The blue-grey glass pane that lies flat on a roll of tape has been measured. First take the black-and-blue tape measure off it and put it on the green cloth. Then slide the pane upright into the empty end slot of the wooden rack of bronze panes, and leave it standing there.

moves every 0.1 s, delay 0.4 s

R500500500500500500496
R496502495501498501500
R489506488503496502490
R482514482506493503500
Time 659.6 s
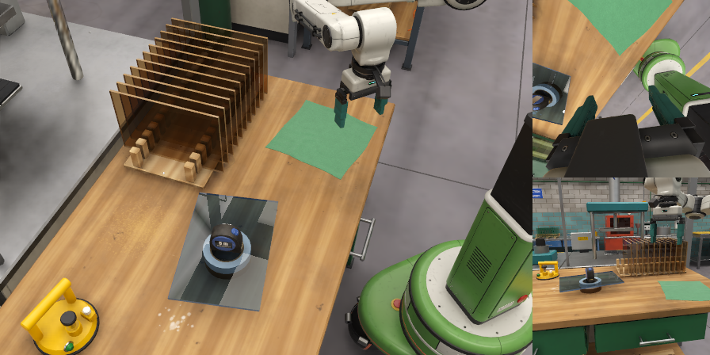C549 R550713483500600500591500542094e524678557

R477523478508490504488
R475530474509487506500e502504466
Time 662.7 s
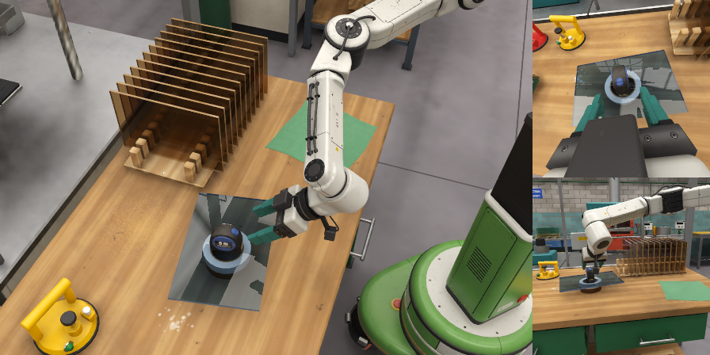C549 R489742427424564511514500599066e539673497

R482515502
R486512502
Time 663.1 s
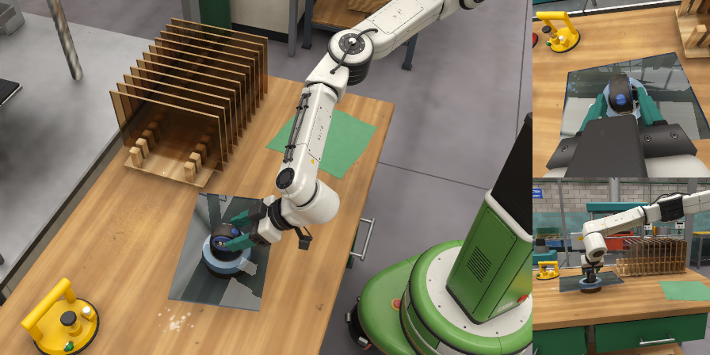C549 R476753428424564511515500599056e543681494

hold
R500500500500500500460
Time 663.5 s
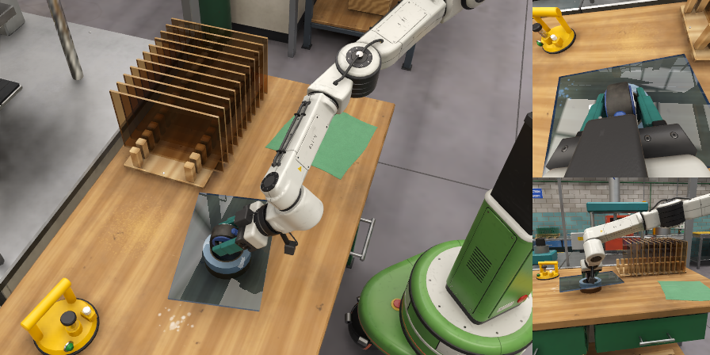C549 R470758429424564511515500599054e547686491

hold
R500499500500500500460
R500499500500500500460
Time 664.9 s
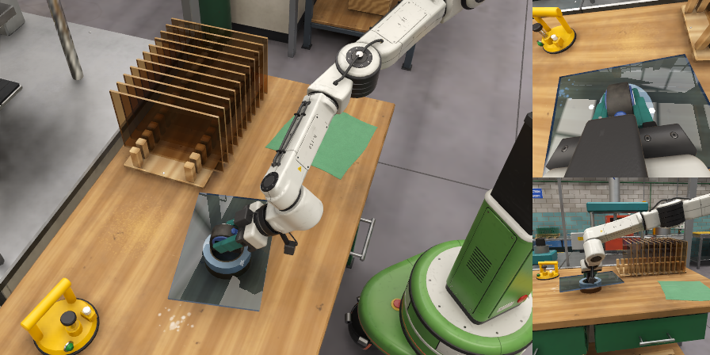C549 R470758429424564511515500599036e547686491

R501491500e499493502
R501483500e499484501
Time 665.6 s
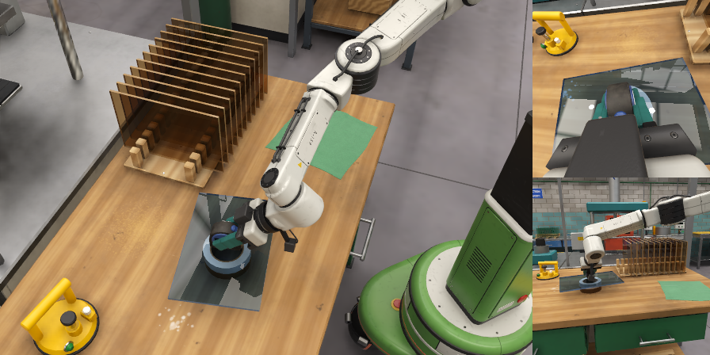C549 R470754429424564511515500599036e547682491

R500483500e501484500
R501482500e500482500
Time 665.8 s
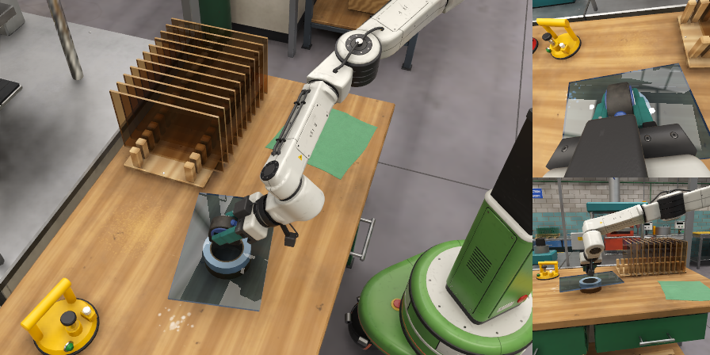C549 R470749429424564511514500599036e546677492

R501483500e500482500
R500489500e503487498
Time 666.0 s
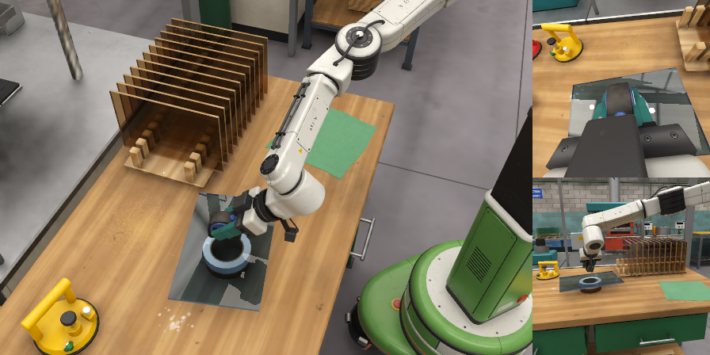C549 R470745429424564511515500599036e546674492

Re504494498
hold
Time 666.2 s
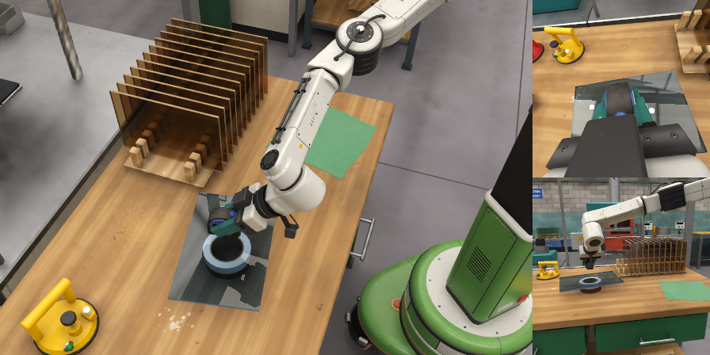C549 R470741429424564511515500599036e546670492

hold
hold
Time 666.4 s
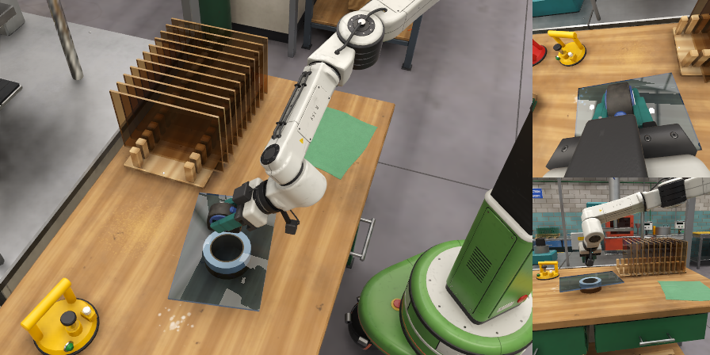C549 R470738429424564511515500599036e546666492

hold
R506497509
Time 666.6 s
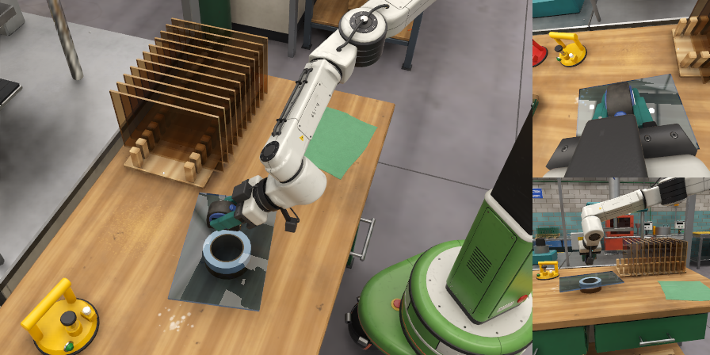C549 R470737429424564511515500599036e547665491

R513496518500499500500
R517498525500495500500
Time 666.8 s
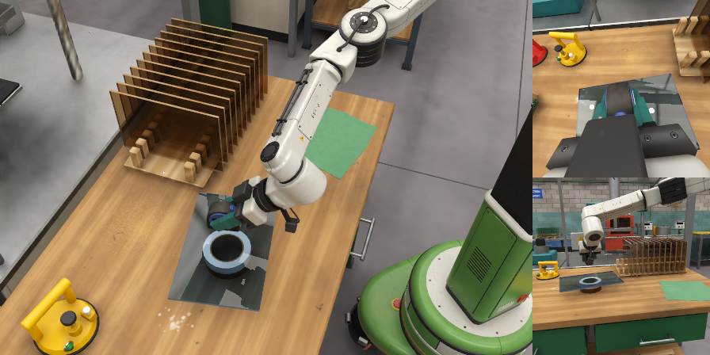C549 R470737429424564511514500599036e547665491

R520501527500490500500e469483545
R520503529500486500500e472484548
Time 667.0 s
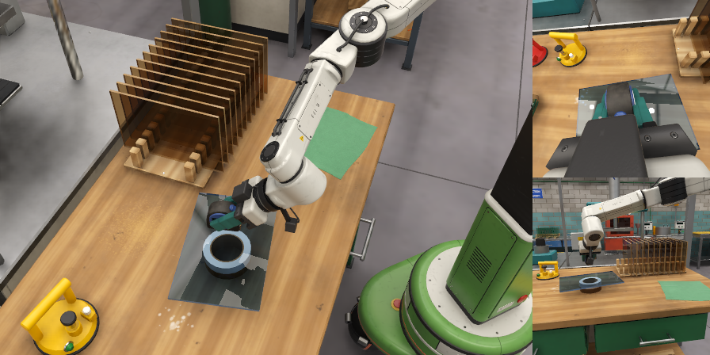C549 R470737429424564511515500599036e547665491

R519504528500483499500e476495552
R518504527500481499500e480503556
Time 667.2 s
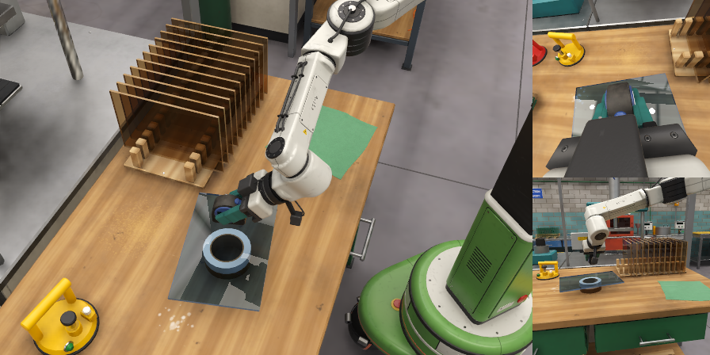C549 R473736434424564510513500599036e541663498

R518503528500480500500e484504558
R519504529500481500500e488500555
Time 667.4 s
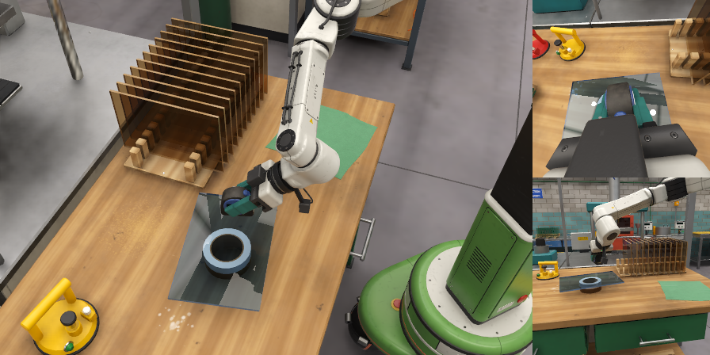C549 R478737440423564503504500600036e534660507

R519505531500481500500e492499554
R520506535500481500500e495496556
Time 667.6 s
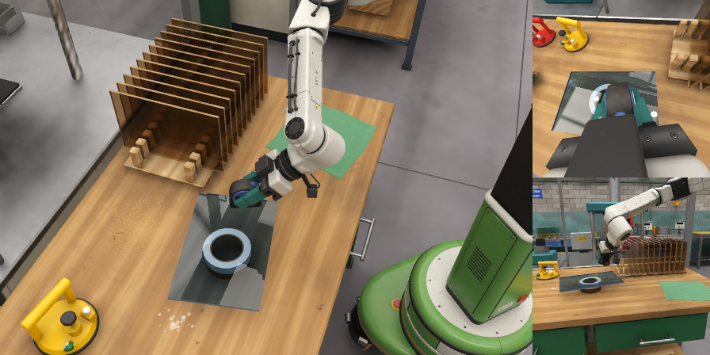C549 R482738445424564492490500600036e529658519

R521506539500481500500e499496557
R523507542500482500500e503497561
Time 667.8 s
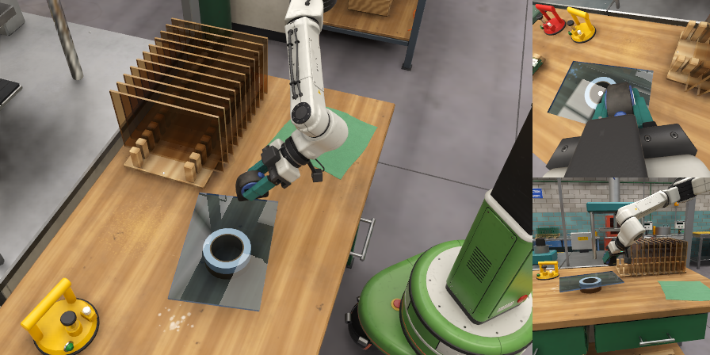C549 R486739452426564481476500597036e526659532

R523509544500483500500e511509567
R522510542500487500500e526537579
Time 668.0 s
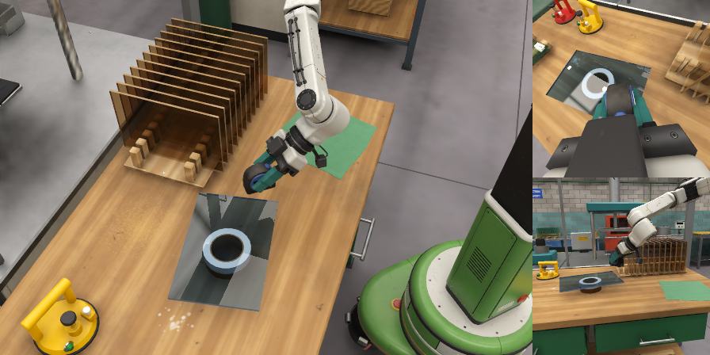C549 R490740458429564471462500592036e524658543

R519508538500491500500e537549575
R517507537500494500500e542544564
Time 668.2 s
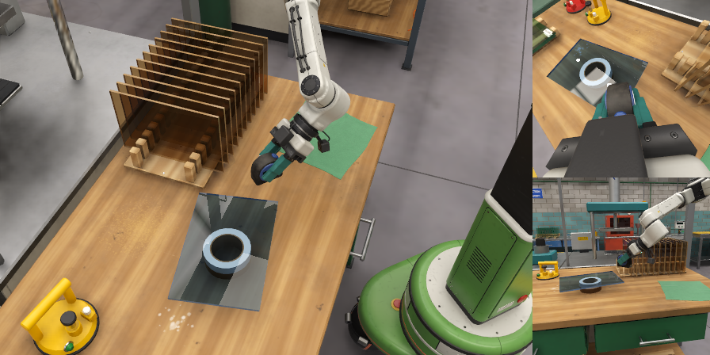C549 R495741467434564461449500586036e524657556

R518509542e550540560
R520513547e558539557
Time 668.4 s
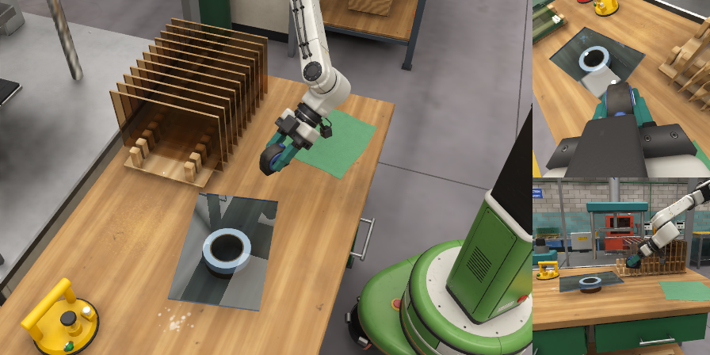C549 R500744477439564453439500579036e526659570

R522514548499500500500e561531551
R522516547e560521544
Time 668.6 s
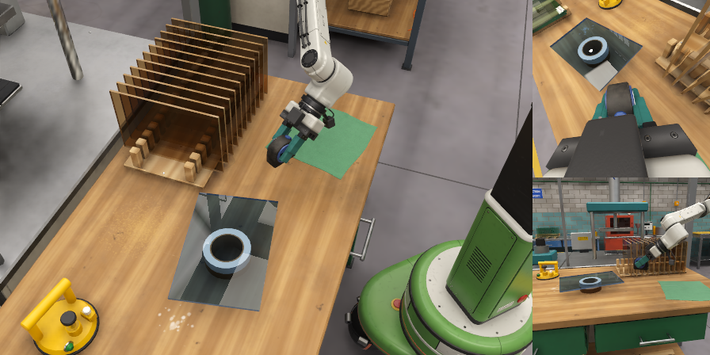C549 R504745485442564450435500576036e534670586

R522519546e559515537
R521522544e560514530
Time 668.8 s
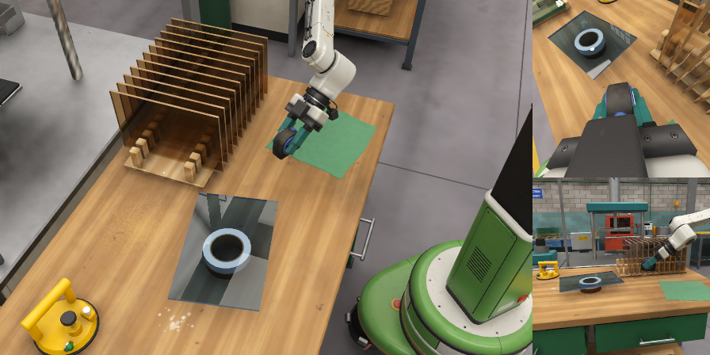C549 R508748494443565449434500575036e544678599

R520525540e559514522
R517527534e551513514
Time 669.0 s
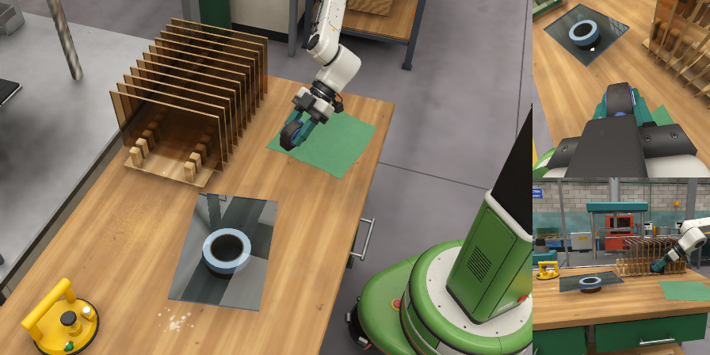C549 R513751505443564449434501575036e558685610

R513527523e535512506
R508523514e519508501
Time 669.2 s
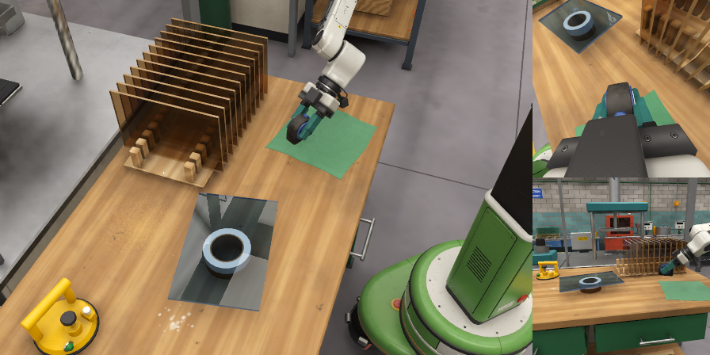C549 R518756514443564449434501575036e571689619

R504517506
R502511503
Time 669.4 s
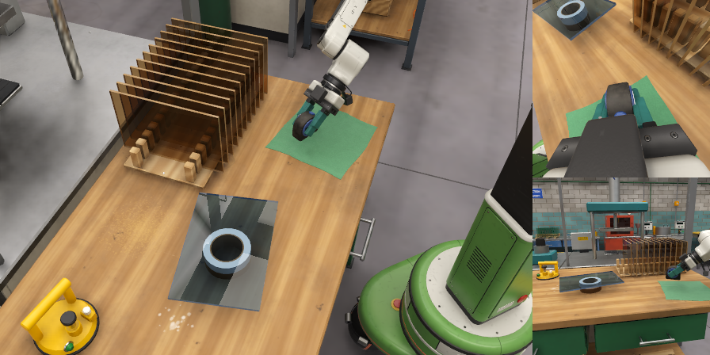C549 R522761523443564449434501575036e584692623

hold
hold
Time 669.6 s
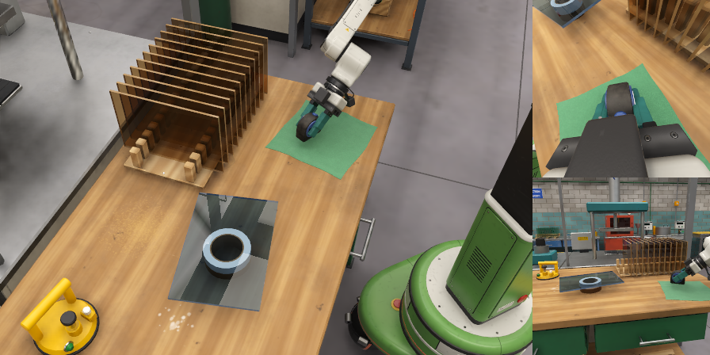C549 R525767527443564449434501575036e592695625

R500499499500500500520
hold
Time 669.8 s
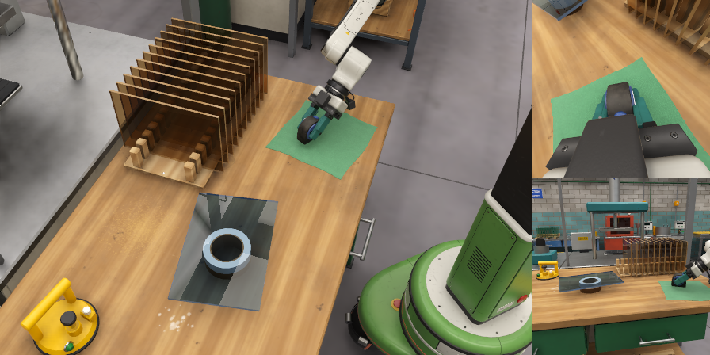C549 R525771528443564449434501575036e594696624

hold
hold
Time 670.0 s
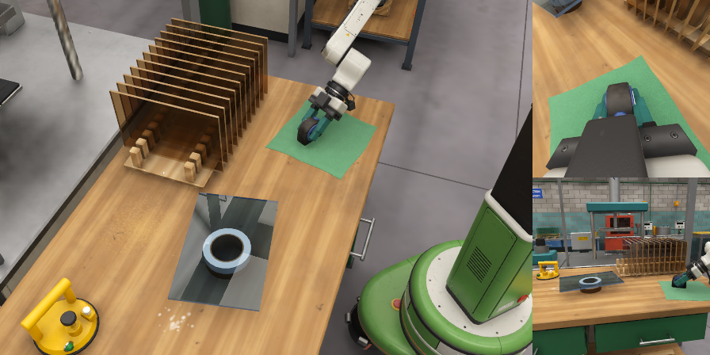C549 R525771528443564449434501575036e594696624

hold
hold
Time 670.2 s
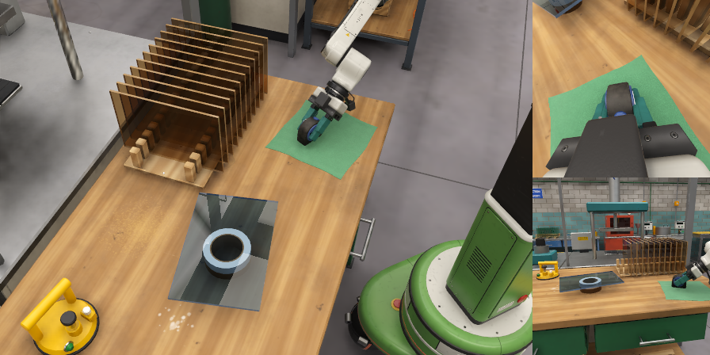C549 R525771528443564449434501575036e594696624

hold
R502494502
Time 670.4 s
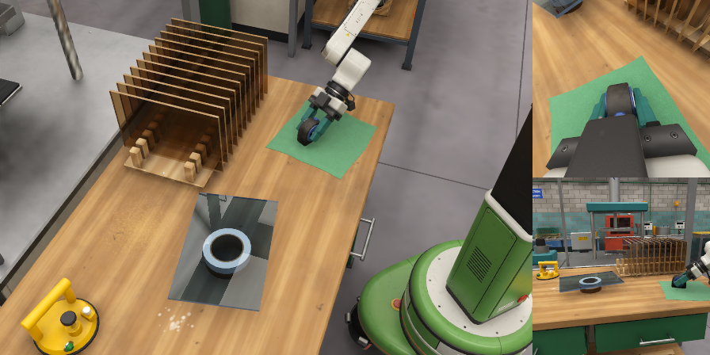C549 R525771528443564449434501575048e594696624

R505486505
R509475508
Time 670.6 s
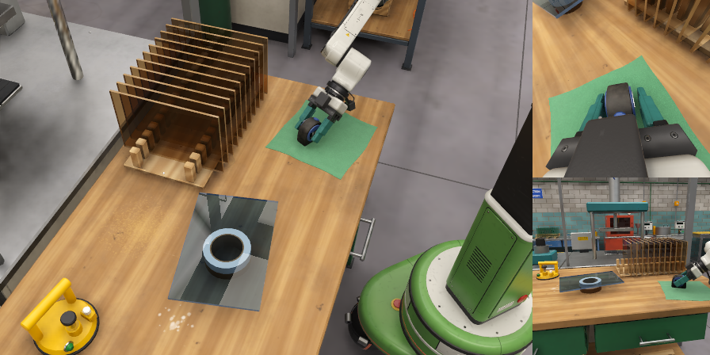C549 R525771528443564449434501575056e594696624

R511467511500500500504
R512465511
